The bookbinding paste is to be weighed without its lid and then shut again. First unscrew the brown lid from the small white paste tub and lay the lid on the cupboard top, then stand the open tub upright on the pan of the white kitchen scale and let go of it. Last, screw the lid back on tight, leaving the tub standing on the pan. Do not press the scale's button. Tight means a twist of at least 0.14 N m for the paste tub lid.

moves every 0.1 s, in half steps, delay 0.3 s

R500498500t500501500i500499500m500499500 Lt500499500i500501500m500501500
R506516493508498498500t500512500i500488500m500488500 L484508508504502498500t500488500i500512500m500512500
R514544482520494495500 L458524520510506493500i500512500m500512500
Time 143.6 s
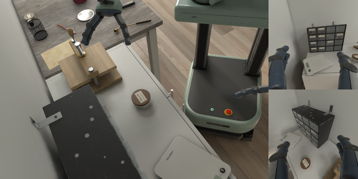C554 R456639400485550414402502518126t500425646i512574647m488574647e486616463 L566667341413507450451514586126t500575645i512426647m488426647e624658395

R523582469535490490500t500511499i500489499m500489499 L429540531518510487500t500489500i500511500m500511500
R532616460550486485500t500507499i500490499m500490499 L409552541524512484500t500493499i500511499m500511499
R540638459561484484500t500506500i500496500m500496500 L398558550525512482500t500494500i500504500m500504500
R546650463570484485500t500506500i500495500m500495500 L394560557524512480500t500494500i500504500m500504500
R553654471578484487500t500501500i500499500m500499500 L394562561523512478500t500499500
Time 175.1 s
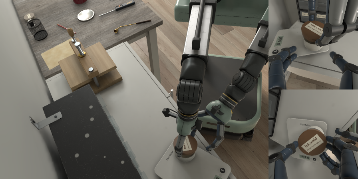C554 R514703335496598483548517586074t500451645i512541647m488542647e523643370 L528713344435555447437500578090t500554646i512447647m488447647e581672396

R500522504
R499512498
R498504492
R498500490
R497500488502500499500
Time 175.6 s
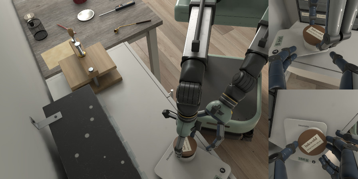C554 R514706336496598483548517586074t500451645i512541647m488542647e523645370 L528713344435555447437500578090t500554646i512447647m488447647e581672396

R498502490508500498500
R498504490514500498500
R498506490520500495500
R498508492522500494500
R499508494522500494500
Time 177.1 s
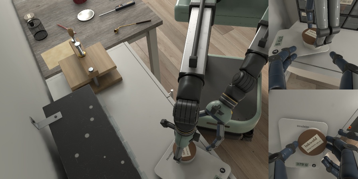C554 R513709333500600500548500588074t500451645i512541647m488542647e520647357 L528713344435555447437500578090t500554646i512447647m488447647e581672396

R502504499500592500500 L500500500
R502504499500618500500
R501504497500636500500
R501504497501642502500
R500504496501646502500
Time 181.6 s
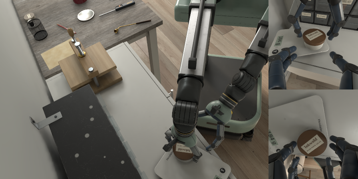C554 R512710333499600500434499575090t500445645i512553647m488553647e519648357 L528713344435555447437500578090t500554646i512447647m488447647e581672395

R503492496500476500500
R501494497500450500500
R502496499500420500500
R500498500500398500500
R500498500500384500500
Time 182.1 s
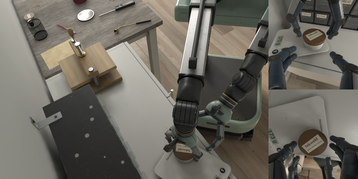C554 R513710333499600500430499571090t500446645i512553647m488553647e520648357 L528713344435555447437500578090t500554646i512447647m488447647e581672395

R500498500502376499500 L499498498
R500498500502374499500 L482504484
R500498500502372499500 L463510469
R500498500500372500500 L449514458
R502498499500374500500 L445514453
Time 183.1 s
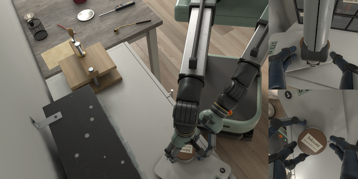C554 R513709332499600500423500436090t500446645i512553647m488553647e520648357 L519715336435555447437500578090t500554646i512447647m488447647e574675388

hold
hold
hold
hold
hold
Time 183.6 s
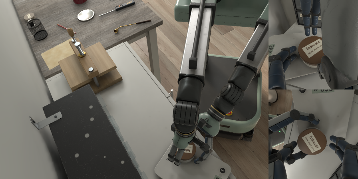C554 R513709332499600500439500421090t500446645i512553647m488553647e520648356 L516716334435555447437500578090t500554646i512447647m488447647e571675385

Rt500512500i500489500m500488500 Lt500487500i500511500m500511500
hold
Rt500504500i500501500m500501500 Li500511500m500511500
Rt500505500i500497500m500497500 Lt500507500i500510500m500511500
Rt500516499i500488499m500488499 L500500500t500501500i500504500m500503500
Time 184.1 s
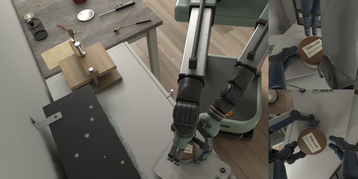C554 R513709332499600500439500421080t500451645i512548647m488548647e520648356 L516716334435555447437500578080t500548646i512451647m488450647e571675385

Rt500527496i500478498m500478498 Lt500488499i500510499m500507499
Lt500475497i500517498m500515498
Rt500529494i500477497m500477497 Lt500475496i500520497m500518497
R500500500t500527495i500478497m500478497 Lt500471494i500527495m500523496
Rt500525496i500479498m500480498 Li500528495m500523496
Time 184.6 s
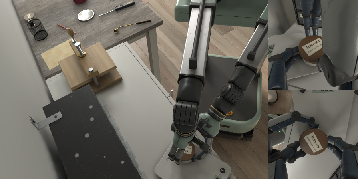C554 R513709332499600500439500421073t500455645i512546647m488545647e520648357 L516716334435555447437500578069t500545646i512458647m488459646e571675385

R500502500t500523496i500481498m500481498
R500504500t500522497i500482498m500482498
R500504500500510500500t500521497m500483498
R500504500500528500500i500483498
R500504500500546500500t500520498i500483499m500484499
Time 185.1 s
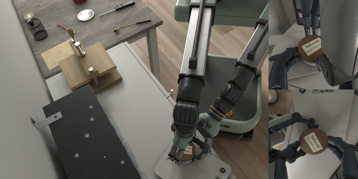C554 R513709332499600500439500421073t500455645i512546647m488545647e520647356 L516716334435555447437500578065t500543645i512459647m488462646e571675385

R501504502500558500500i500484499
R499504503500562500500
R499504503500564500500
R498504501500556500500
R500504500500540500500
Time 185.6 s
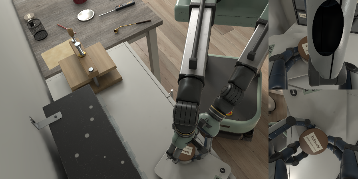C554 R513709332499600500424500435073t500455645i512545646m488545647e520648356 L516716334435555448438500578065t500543645i512459647m488462646e571675385

hold
hold
hold
hold
Lt500473494i500527494m500521496
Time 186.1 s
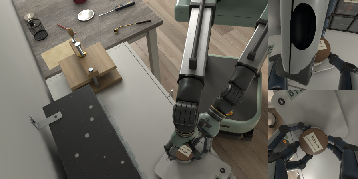C554 R513709332500600500409500458073t500455645i512545646m488545647e519648356 L516716334434555448438500579065t500543645i512459647m488462646e571675385

Rt500511499i500492500m500492500 Lt500486498i500514498m500511499
Rt500501500i500500501m500500501 Lt500500501i500500501m500500501
Rt500498500i500502500m500502500 Lt500502500i500498500m500498500
Rt500496500i500504500m500504500 Lt500504500i500496500m500496500
R500502500t500491500i500507499m500507499 Lt500509500i500490499m500486500
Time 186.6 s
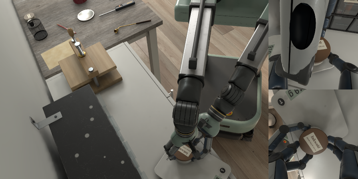C554 R513710332500600500409500459074t500454645i512546647m488545647e519648356 L516716334434555448438500579066t500544645i512459647m488462646e571675385

Ri500507500m500507500 Lt500511500i500487499m500482500
Rt500495500i500504500m500504500 Lt500507500i500492499m500482499
Rt500499500i500501500 Lt500502500m500487499
Ri500499500 Li500501500m500492499
Lt500499500i500501500
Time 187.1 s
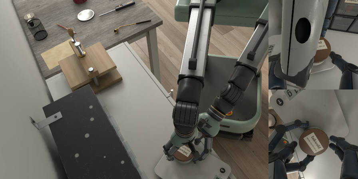C554 R513710332500600500408500460090t500446645i512554647m488553647e519648356 L516716334435555447437500578089t500554646i512447647m488449647e571675385

R501484502 L514496511m500499500
R501458502 L536490529m500501500
R496432502494500501500 L563478550m500504501
R489414505484500503500 L583462567m500506501
R482410509475500507500 L586450570m500506501
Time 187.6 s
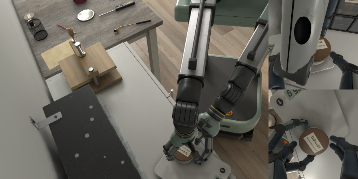C554 R513709332500600500408500460090t500446645i512553647m488554647e519648356 L517716335435555447437500578093t500554646i512447647m488440646e571676386

R477412513467500509500 L579442564
R475422512465500510500 L561448549
R475432512467500509500 L539464530
R480448509473500508500
hold
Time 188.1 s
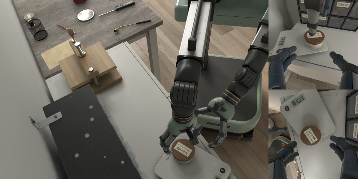C554 R510694333496599488408492461090t500446645i512553647m488554647e519636363 L531709346435555447437500578090t500554646i512447647m488446647e583670397

hold
hold
R500496500
hold
hold
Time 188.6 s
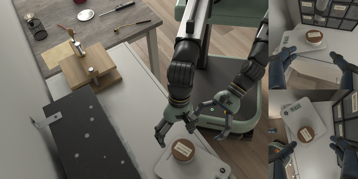C554 R507687334492596474409483463090t500446645i512553647m488554647e519630374 L534705349435555447437500578090t500554646i512447647m488446647e588666401

R500498500
hold
hold
hold
hold
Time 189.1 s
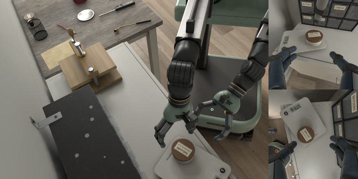C554 R507686334492596474409482463090t500446645i512553647m488554647e519630374 L534705349435555447437500578090t500554646i512447647m488446647e588666401

hold
hold
hold
hold
hold
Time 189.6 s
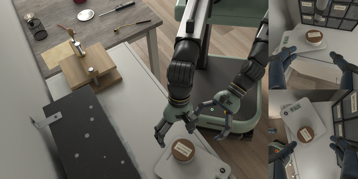C554 R507686334492596474409482463090t500446645i512553647m488554647e519630374 L534705349435555447437500578090t500554646i512447647m488446647e588666401

hold
hold
hold
hold
hold
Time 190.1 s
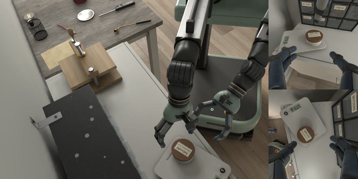C554 R507686334492596474409482463090t500446645i512553647m488554647e519630374 L534705349435555447437500578090t500554646i512447647m488446647e588666401

done
